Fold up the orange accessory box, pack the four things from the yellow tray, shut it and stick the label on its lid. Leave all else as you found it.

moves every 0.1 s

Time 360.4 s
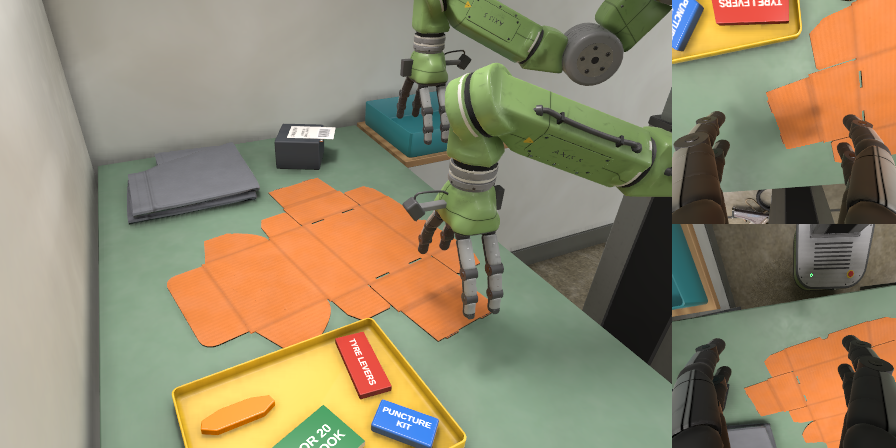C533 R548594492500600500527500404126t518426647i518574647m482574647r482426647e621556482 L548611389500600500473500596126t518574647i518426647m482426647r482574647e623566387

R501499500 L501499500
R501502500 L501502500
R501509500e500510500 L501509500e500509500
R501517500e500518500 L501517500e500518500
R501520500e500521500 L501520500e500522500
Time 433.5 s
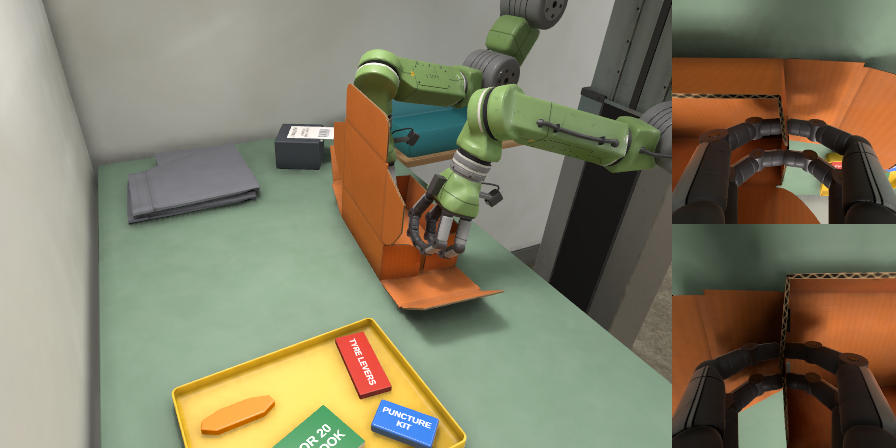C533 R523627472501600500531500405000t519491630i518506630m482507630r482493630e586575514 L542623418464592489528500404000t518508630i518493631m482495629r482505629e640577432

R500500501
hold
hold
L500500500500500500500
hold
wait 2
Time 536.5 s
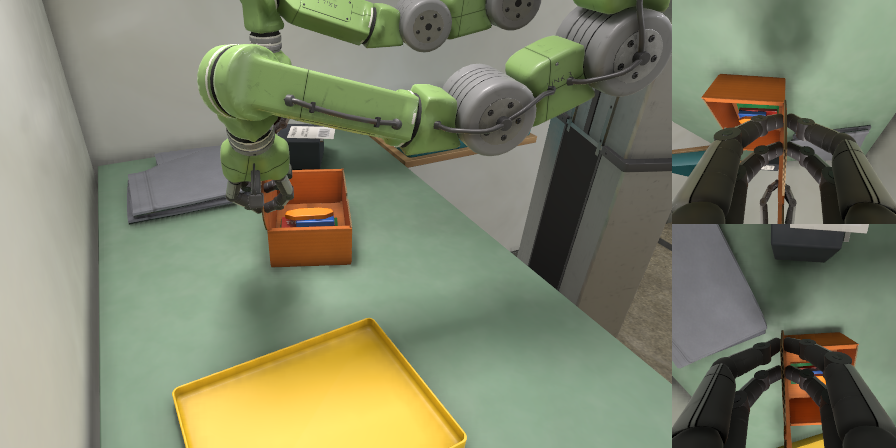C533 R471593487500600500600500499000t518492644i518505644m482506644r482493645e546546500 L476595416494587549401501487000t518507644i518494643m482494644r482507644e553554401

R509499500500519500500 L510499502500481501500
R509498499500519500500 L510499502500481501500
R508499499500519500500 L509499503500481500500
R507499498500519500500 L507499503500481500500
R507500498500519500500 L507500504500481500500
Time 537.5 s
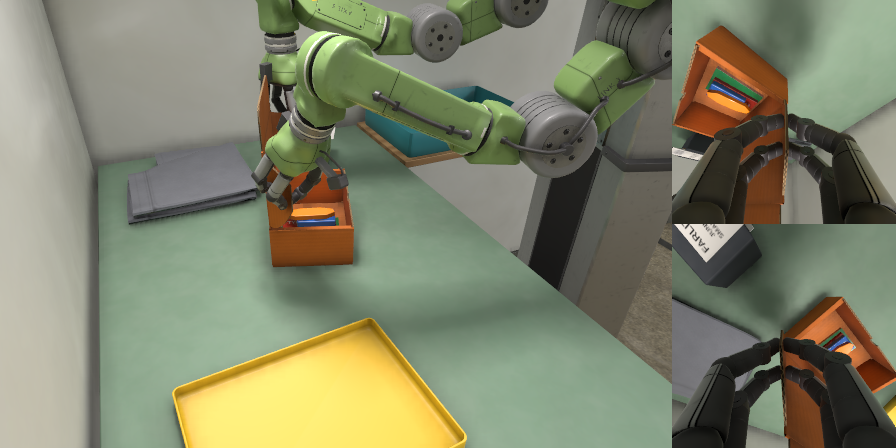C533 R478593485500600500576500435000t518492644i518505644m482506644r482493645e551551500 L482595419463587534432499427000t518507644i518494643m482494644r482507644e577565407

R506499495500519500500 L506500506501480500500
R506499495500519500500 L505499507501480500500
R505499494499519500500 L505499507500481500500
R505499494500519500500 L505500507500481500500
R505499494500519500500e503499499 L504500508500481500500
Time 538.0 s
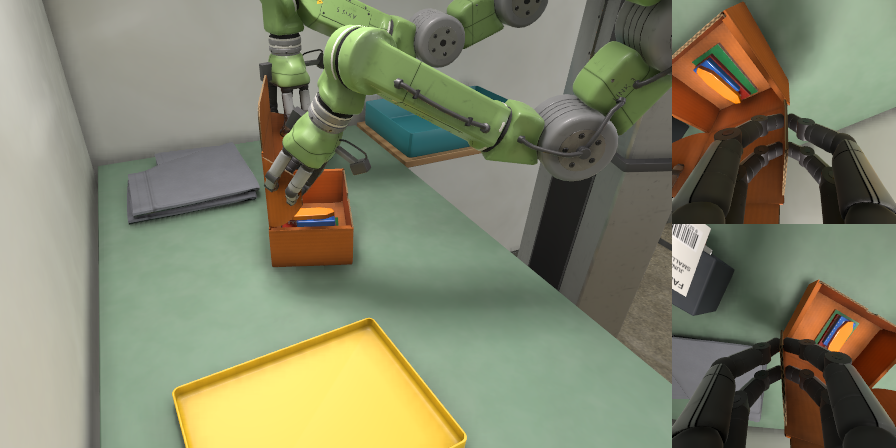C533 R480593483500600500553500415000t518492644i518505644m482506644r482493645e552553500 L484595422455587521458499409000t518507644i518494643m482494644r482507644e585566407

R504499494500519501500e503498499 L503499508501481500500
R503499493500519501500e502498499 L503499508501481500500
R503500493500519500500e501499498 L503500508500481500500
R503499493500519500500e500500498 L502500508500481500500
R503499493499519500500e499502498 L501500508500481500500
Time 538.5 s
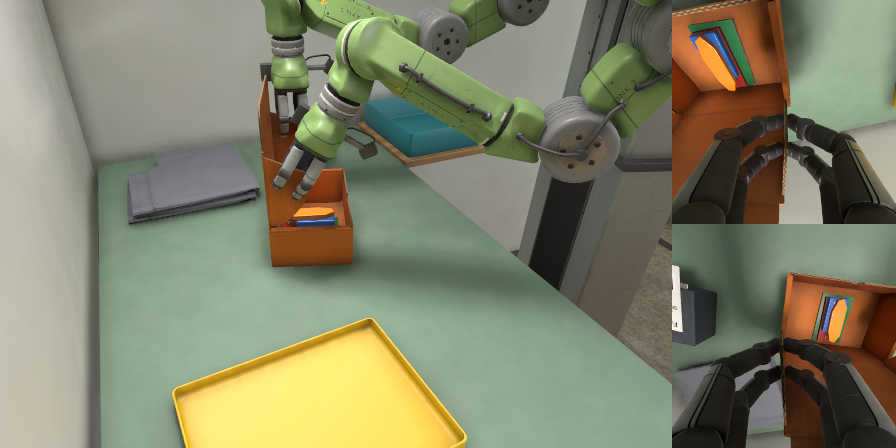C533 R482593479500600501517501402000t518492644i518505644m482506644r482493645e553552499 L485595426450587503494500400000t518507644i518494643m482494644r482507644e587567407

R502499493499519500500e500500498 L501499508500481501500t500485491i500520489
R502500493500517501500 L501500508500482502500
R507502496500511507500 L506503505500489507500
R513505499499504513500 L511506502500496512500
R518507501498500517500 L515508501499499517500
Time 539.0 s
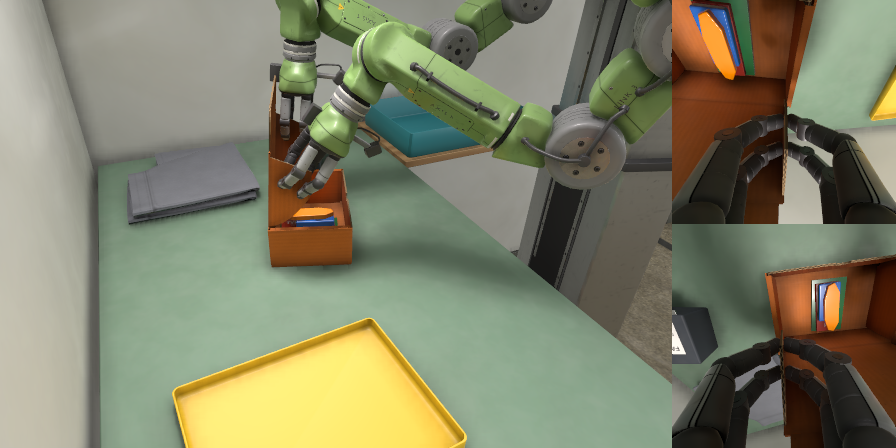C533 R485594477488599500497499400000t518492644i518505644m482506644r482493645e559557500 L487596428441580491515500401000t518507644i518494643m482494644r482507644e590568405

R519509501499499519500 L516510501499500519500
R517511500499500520500 L515512500499500520500
R514511500499500519500 L513513500499501519500
R511510501500499515500 L510511500499502516500
R508508501500497512500 L507509500499503512500
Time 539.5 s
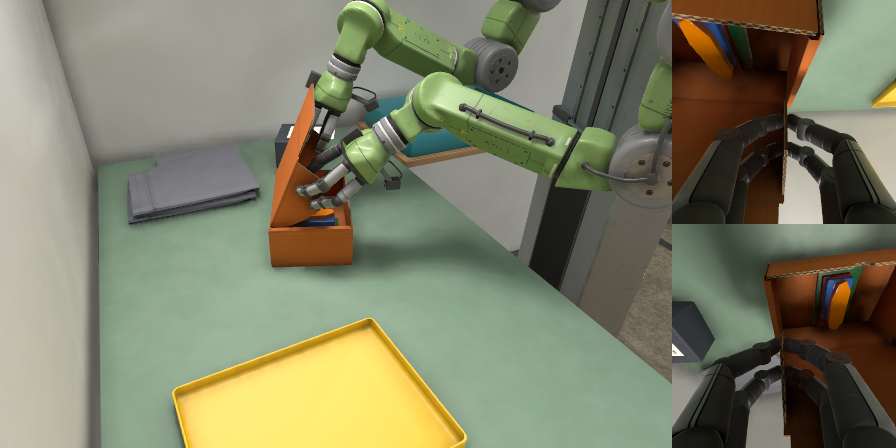C533 R491599477458591498499498400000t518492644i518505644m482506644r482493645e582568508 L493601428419557491513503401000t518507644i518494643m482494644r482507644e607569393

R507507502501496511500 L506508499498503510500
R507508502501497511500 L506508499498503510500
R508511501500498514500 L507512499498502514500
R509513501500499516500t500512495i500483491m500480489r500520489 L507513500498501516500
R507509500499500511500t500504498i500494497m500493497r500507497 L505510501499501512500
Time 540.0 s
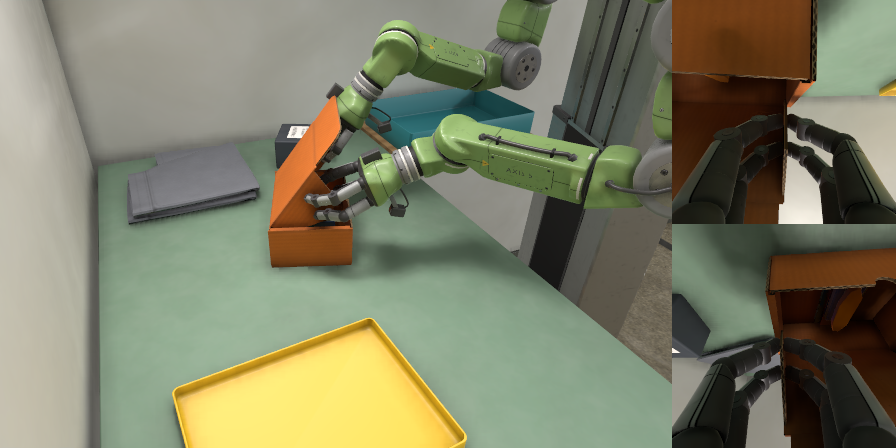C533 R495604478439579497503499400000t518492645i518505644m482506644r482493645e597570516 L496605428408538492509502400000t518507644i518494643m482494644r482507644e612569385

R503503500499500505500t500499500i500501500m500501500r500499500
Ri500501500
R500499500i500499500
R503495500i500500499
R507491501t500497500i500503500m500503500r500498500
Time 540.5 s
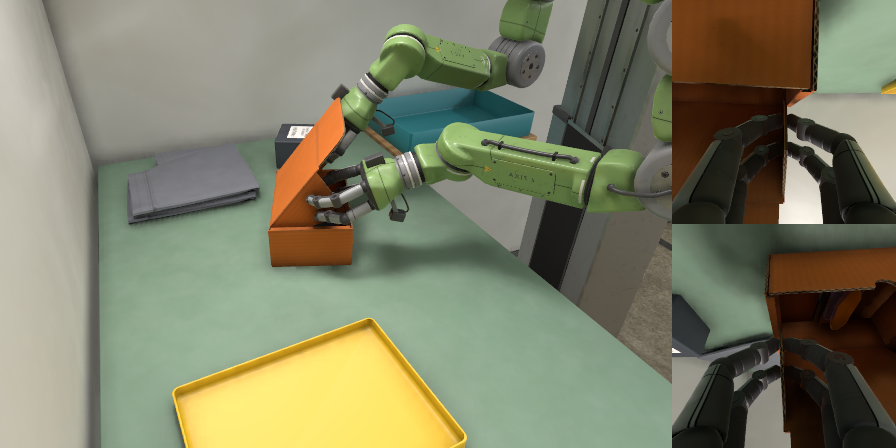C533 R496603478437577496503498400001t518489645i518507644m482508645r482490646e600569519 L496606428407536493508502400000t518507644i518494643m482494644r482507644e612569384

R506492501t500492501i500510501m500509501r500492500
Rt500490501i500511502m500509501r500490500
Rt500494501m500507501r500493501
Rt500499501i500504501m500504501r500497501
hold
hold
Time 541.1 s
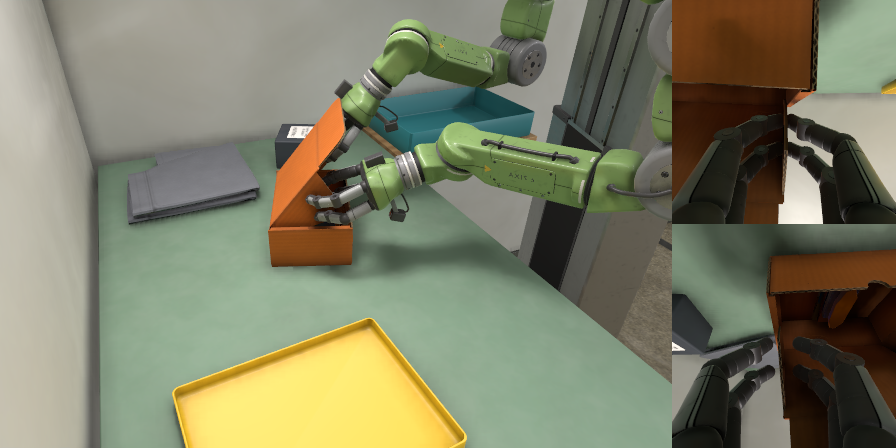C533 R497602478437577496503498400021t518481647i518518646m482518646r482481647e601568520 L496606428407536493508502400000t518507644i518494643m482494644r482507644e612569384

Rt500501500
R499500499
hold
R499500500
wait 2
R511486501501499500500t500495500i500506500m500506500r500495500
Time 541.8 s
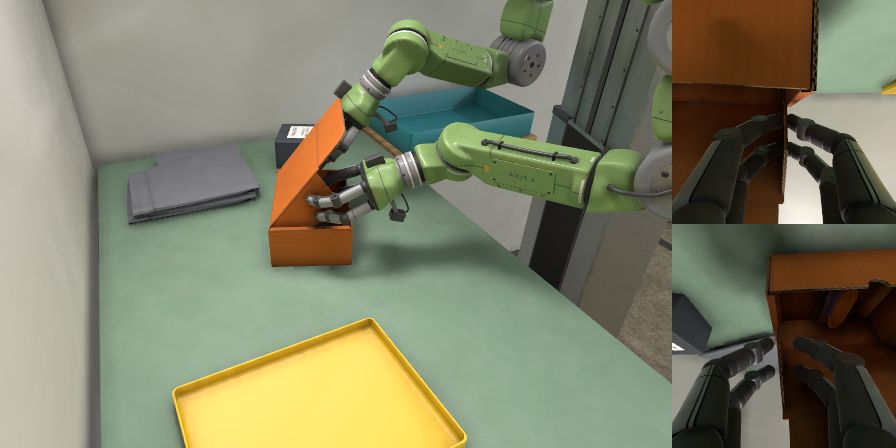C533 R496602478437577496503498400020t518482647i518518646m482518646r482481647e600569519 L496606428407536493508502400000t518507644i518494643m482494644r482507644e612569384

R522472502502498500500t500497500i500504500m500503500r500498500
R525466500504496501500t500494500i500506500m500506500r500495500
R522468498506494502500
R516474497509490503500r500497500
R510479496512488503500
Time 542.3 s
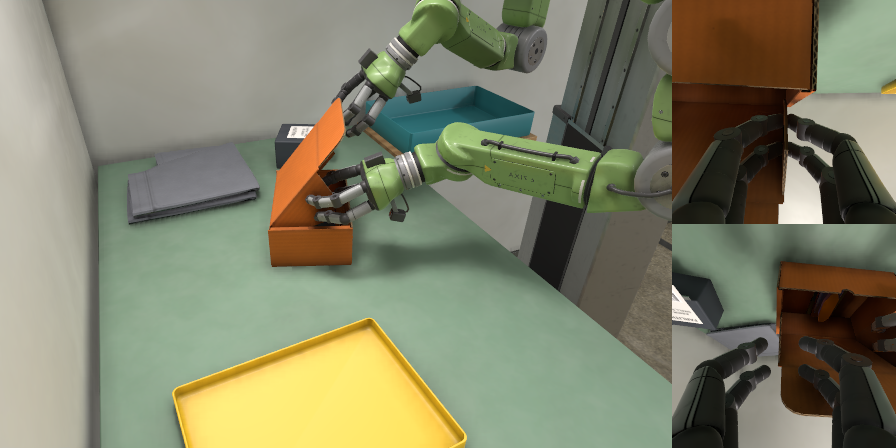C533 R508586478434575497515509402034t518475647i518525646m482525646r482475647e603564527 L496606428407536493508502400000t518507644i518494643m482494644r482507644e612569384

R507482495513487504500e493499508 Le500499500
R506482494513486504500e491501507
R506483494513486504500e491502506
R506482493512487505500e491499506
R505483493512487505500e491498506
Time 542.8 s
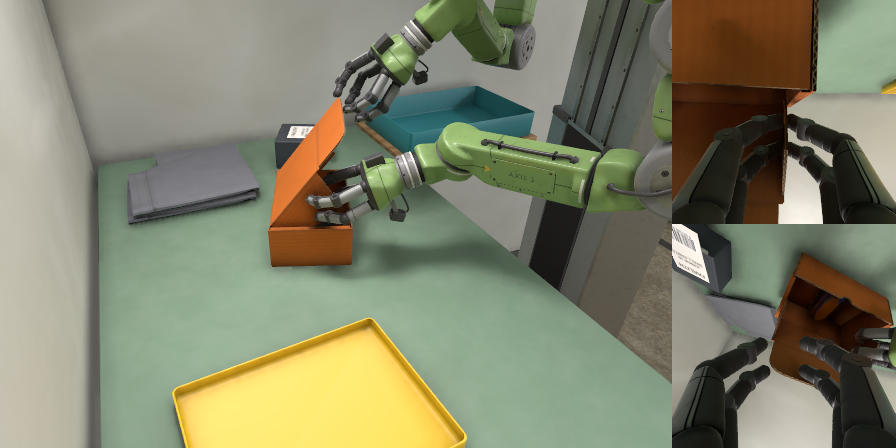C533 R511576474429570497536533413034t518475647i518525646m482525646r482475647e599563531 L496606428407536493508502400000t518507644i518494643m482494644r482507644e612569384

R505484492513487504500e490499504 Lt500485492m500525484r500476485
R503486491513486504500e489502500
R502487490513486504500e489502499
R501490489513487503500
R500492489513487502500
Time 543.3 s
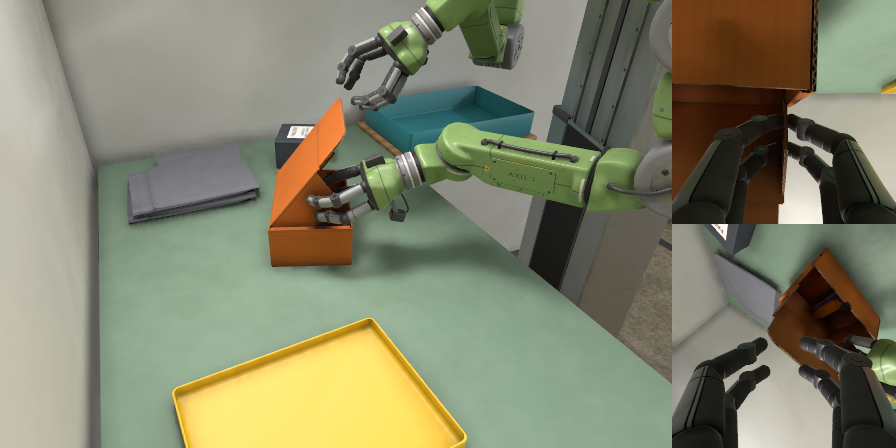C533 R512570470426567496551552432034t518475647i518525646m482525646r482475647e594563531 L496606428407536493508502400000t518507644i518494643m482494644r482507644e612568384

R498494488514487501500 L500500500
R497495488514488501500
R497497487514488501500
R497497486514487501500
R497498485514487500500
